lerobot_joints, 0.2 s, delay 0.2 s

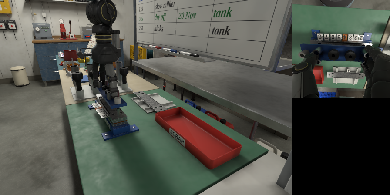R joints 3 55 3 111 -11 14 -72, 650 -3 147, 1 0 -100, 15 99 0, 141, tips 0 -82 177, 30 80 179, 0 82 179, -30 79 179. Torso joints 749. Base. Camera 385 -614 380, 56 73 -40, 80 -60 1
{"j1.pos": 3.0, "j2.pos": 54.9, "j3.pos": 3.3, "j4.pos": 110.9, "j5.pos": -10.7, "j6.pos": 14.2, "j7.pos": -72.1, "grip.pos": 93, "thumb_x.pos": 0.0, "thumb_y.pos": -82.1, "thumb_z.pos": 177.3, "index_x.pos": 30.3, "index_y.pos": 79.9, "index_z.pos": 179.4, "middle_x.pos": 0.0, "middle_y.pos": 82.3, "middle_z.pos": 178.7, "ring_x.pos": -30.3, "ring_y.pos": 79.4, "ring_z.pos": 179.0, "t1.pos": 748.7, "forward.pos": 0.0, "left.pos": 0.0, "turn_left.pos": 0.0}

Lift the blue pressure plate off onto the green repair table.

{"j1.pos": 8.2, "j2.pos": 52.1, "j3.pos": 4.4, "j4.pos": 112.3, "j5.pos": -12.3, "j6.pos": 15.8, "j7.pos": -75.1, "grip.pos": 83, "thumb_x.pos": 0.0, "thumb_y.pos": -44.3, "thumb_z.pos": 181.3, "index_x.pos": 30.3, "index_y.pos": 60.8, "index_z.pos": 182.4, "middle_x.pos": 0.0, "middle_y.pos": 61.2, "middle_z.pos": 182.8, "ring_x.pos": -30.3, "ring_y.pos": 59.3, "ring_z.pos": 182.0, "t1.pos": 748.9, "forward.pos": 0.0, "left.pos": 0.0, "turn_left.pos": 0.0}
